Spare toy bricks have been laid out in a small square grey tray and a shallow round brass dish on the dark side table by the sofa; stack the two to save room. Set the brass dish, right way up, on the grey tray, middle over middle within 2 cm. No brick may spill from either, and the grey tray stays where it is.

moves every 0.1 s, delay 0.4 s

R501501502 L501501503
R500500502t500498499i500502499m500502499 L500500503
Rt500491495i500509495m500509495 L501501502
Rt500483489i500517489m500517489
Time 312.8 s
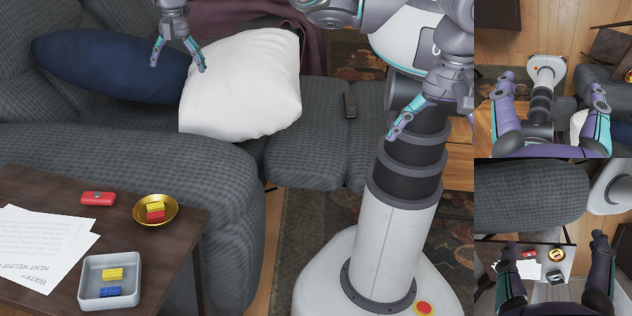C538 R471608463501600500598499480083t500450596i508549597m492549597e495539425 L559586369500600500402500520083t500550596i508451597m492451597e615539384

R500501502t500481485i500520485m500520485
Rt500485487i500516487m500516487
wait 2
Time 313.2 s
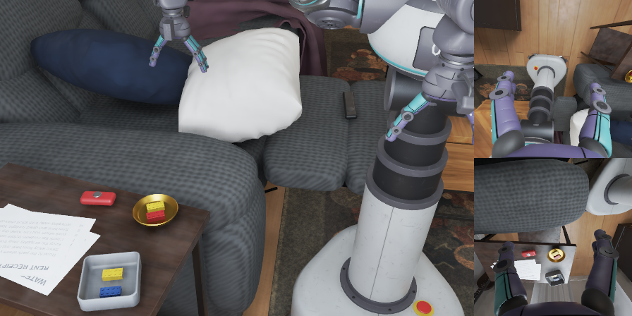C538 R471608463501600500598500480083t500442592i508557593m492557593e495539425 L559586369500600500402500520083t500550596i508451597m492451597e615539384

hold
R500501500i500501499m500501499
R498503492498503501500t500503503i500495504m500495504
R496506482497507501500t500507506i500491507m500491507
R494509470496510502500t500510509i500489508m500489508
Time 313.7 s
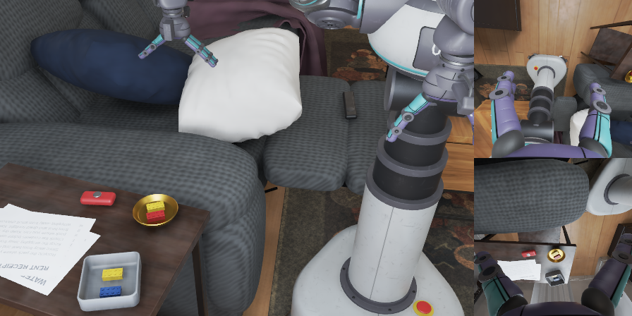C538 R471608463501600500598500480083t500427579i508572581m492572581e495539425 L559586369500600500402500520083t500550596i508451597m492451597e615539384

R493511460495511503500t500507506i500495504m500495504
R492512454495511503500t500502501i500495504m500495504
R491513450495511502500i500497502m500497502
R490514449495512502500t500504502i500496503m500496503
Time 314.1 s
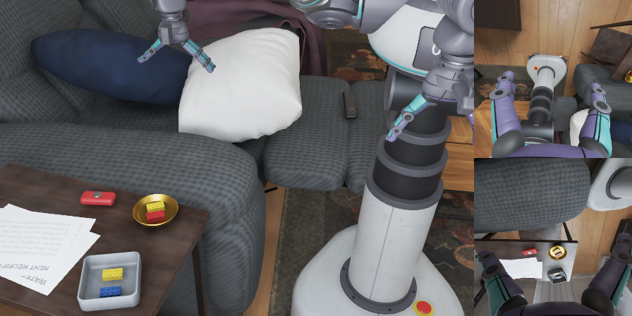C538 R469610457499600498596500474083t500434585i508565586m492565586e497540421 L559586369500600500402500520083t500550596i508451597m492451597e615539384

R491514450495512502500t500502501i500499501m500499501
R493513457495511503500
R494510465495511503500
R495507475495510502500
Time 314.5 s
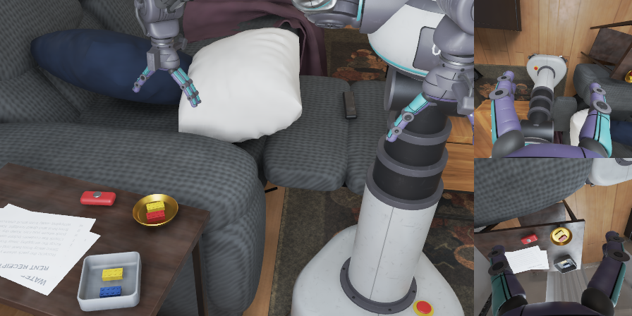C538 R466615436495599491591501458083t500439589i508560590m492560590e504543411 L559586369500600500402500520083t500550596i508451597m492451597e615539384

R497505484496508501500
R498503492498505501500
R499502497499502501500
hold
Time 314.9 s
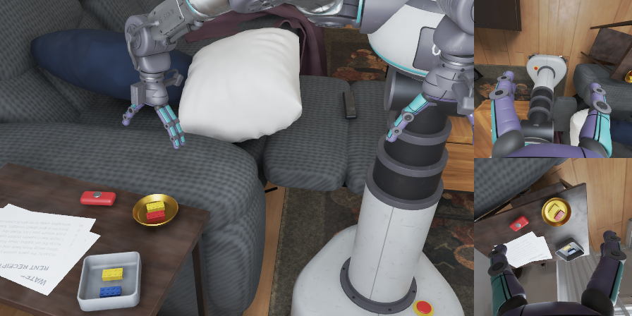C538 R462620417489598486582501443083t500441590i508559591m492559591e508546405 L559586369500600500402500520083t500550596i508451597m492451597e615539384

hold
hold
hold
hold
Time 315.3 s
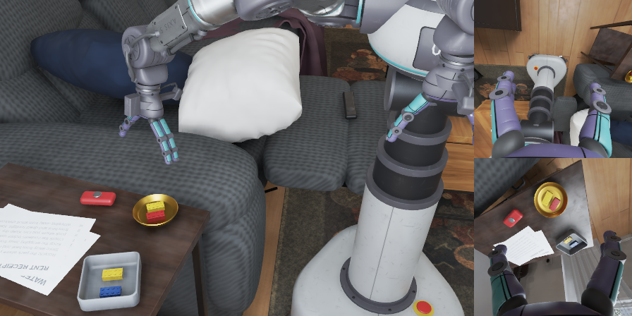C538 R461621413487598484578500438083t500441590i508559591m492559591e509547405 L559586369500600500402500520083t500550596i508451597m492451597e615539384

R501501504
hold
R501501504
hold
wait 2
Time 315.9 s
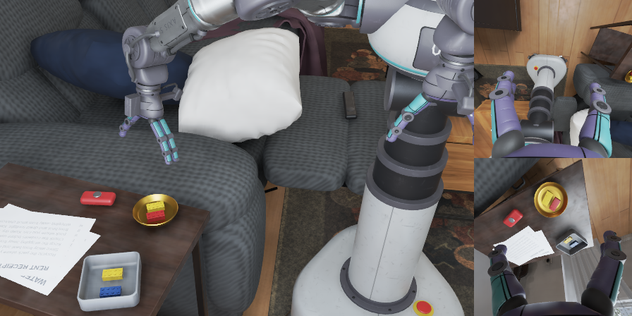C538 R461621414487598484578500438083t500441590i508559591m492559591e509547405 L559586369500600500402500520083t500550596i508451597m492451597e615539384

R501504502e504508495 L501504503e494513496
R501511502e504515495 L501511503e494520496
R501519502e504524495 L501519502e494527496
R500525502e503530494 L501526502e494531496
R500526502e503531494 L501527502e494532496
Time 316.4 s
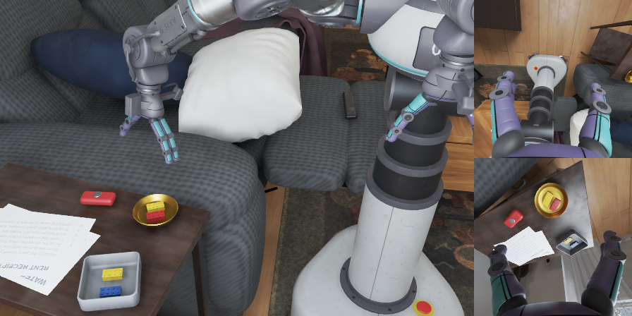C538 R461621414487598484578500438083t500441590i508559591m492559591e509547405 L559587369500600500402500520083t500550596i508451597m492451597e615539384

R501524502e503529494 L501524502e495532496
R501523502e504528494 L501522503e495531496
R501521502e504527494 L501521503e495530496
R501519502e505526494 L501520502e495528497
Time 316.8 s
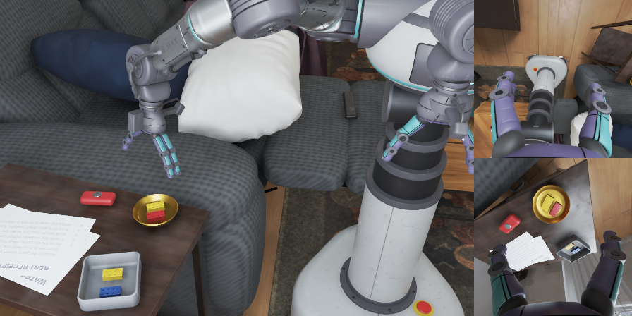C538 R461631414487598484578500438083t500441590i508559591m492559591e508556405 L559597369500600500402500520083t500550596i508451597m492451597e614548383

R501519502e505526494 L501520502e495528497
R501517502e505524495 L501517502e495527498
R500510502e506518495 L501510503e495522498
hold
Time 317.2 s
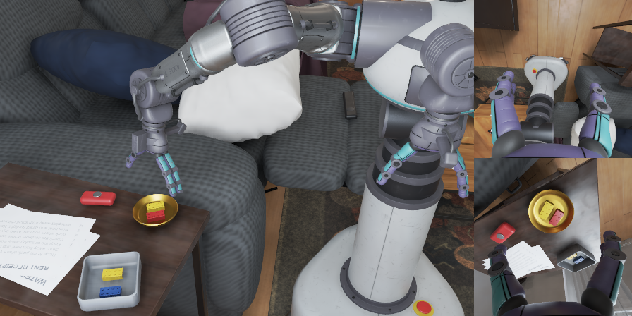C538 R461640414487598484578500438083t500441590i508559591m492559591e508565405 L559606369500600500402500520083t500550596i508451597m492451597e614557383

hold
hold
hold
R501503502i500497501m500497501
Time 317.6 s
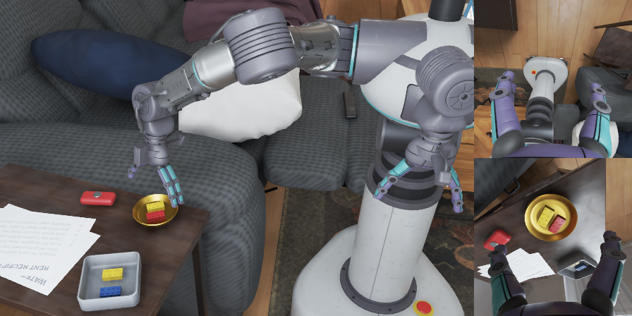C538 R461644414487598484578500438083t500441590i508559591m492559591e509570405 L559610370500600500402500520083t500550596i508451597m492451597e614563384

R501508502t500504502i500494503m500494503
R500515502t500505503i500493504m500493504 L501501502
R499520502i500496503m500496503
R499522502t500503503i500496503m500496503
R500520502t500503502i500495502m500495502
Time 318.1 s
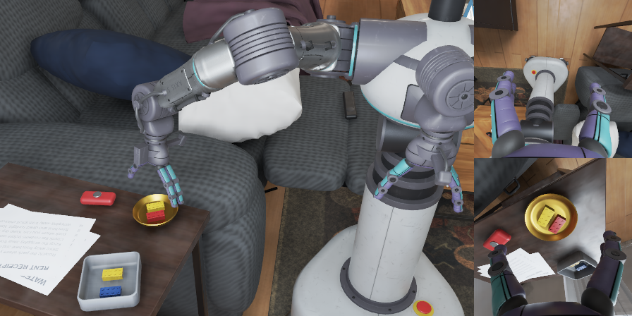C538 R461645414487598484578500438083t500441590i508557592m492557592e508571405 L559610369500600500402500520083t500550596i508451597m492451597e614563384

R501515502t500505503i500493502m500493502
R501510502t500507502i500493501m500493501
R501507502i500495500m500495500
Ri500496500m500496500
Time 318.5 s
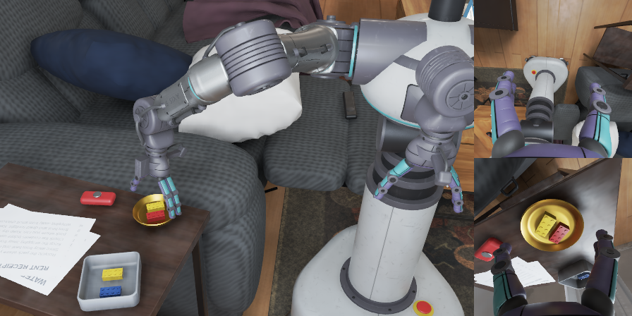C538 R461653414487598484578500438083t500445594i508552596m492552596e505576405 L559610369500600500402500520083t500550596i508451597m492451597e614563384

Rt500503500i500496500m500496500
Rt500500501i500495500m500501500
Rt500504502i500498501m500498501
Rt500511503i500495502m500493502
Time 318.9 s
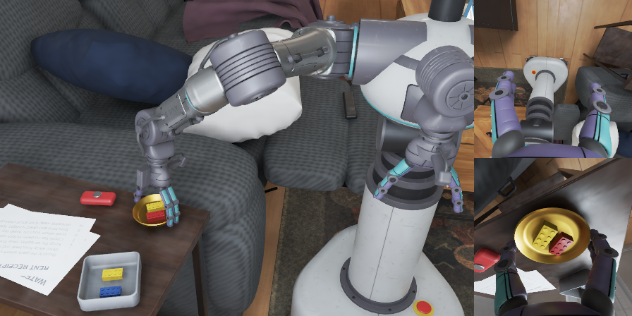C538 R461657414487598484578500438081t500452596i508544597m492544597e504578405 L559610369500600500402500520083t500550596i508451597m492451597e614563384

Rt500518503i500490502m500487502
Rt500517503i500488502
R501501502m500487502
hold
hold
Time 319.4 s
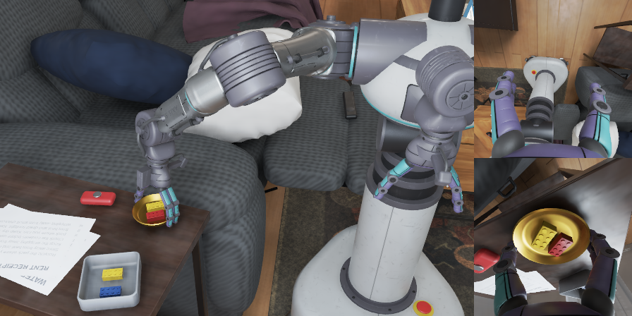C538 R461657414487598484578500438077t500454597i508542597m492543597e504578405 L559610369500600500402500520083t500550596i508451597m492451597e614563384

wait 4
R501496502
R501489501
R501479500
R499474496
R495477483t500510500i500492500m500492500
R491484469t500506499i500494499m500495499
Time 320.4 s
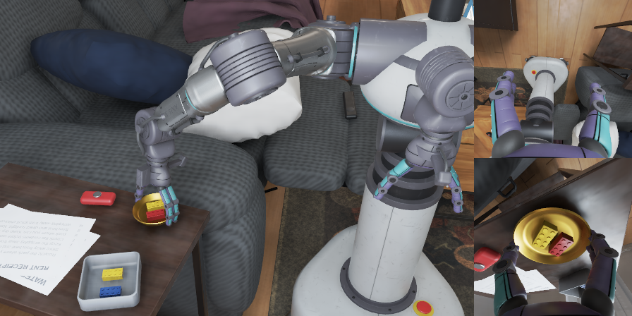C538 R461655414487598484578500438077t500454597i508542597m492542597e505576405 L559610369500600500402500520083t500550596i508451597m492451597e614563384

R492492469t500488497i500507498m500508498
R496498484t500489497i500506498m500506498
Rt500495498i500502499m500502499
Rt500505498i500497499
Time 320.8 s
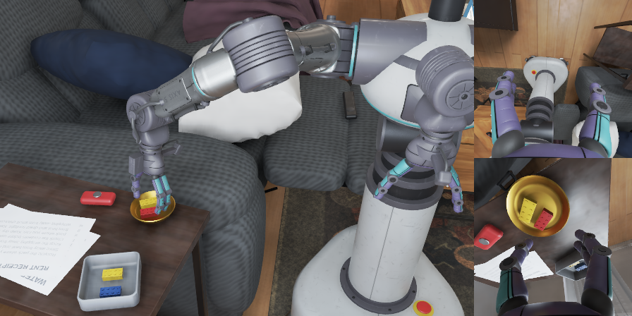C538 R458645406487598484578500438046t500472599i508529599m492529599e510573403 L559610369500600500402500520083t500550596i508451597m492451597e614563384

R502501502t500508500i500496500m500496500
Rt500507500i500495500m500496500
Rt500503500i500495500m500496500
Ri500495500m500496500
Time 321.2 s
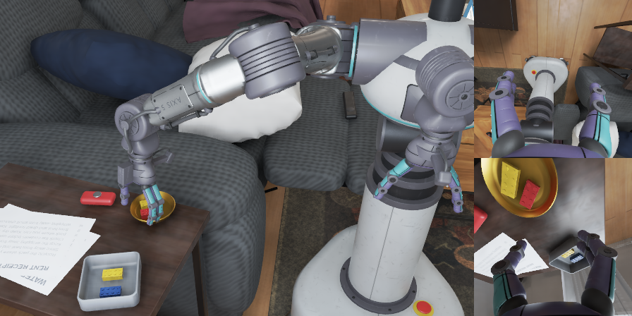C538 R457644401487598484578500438057t500465596i508532597m492533597e511574402 L559610369500600500402500520083t500550596i508451597m492451597e614563384

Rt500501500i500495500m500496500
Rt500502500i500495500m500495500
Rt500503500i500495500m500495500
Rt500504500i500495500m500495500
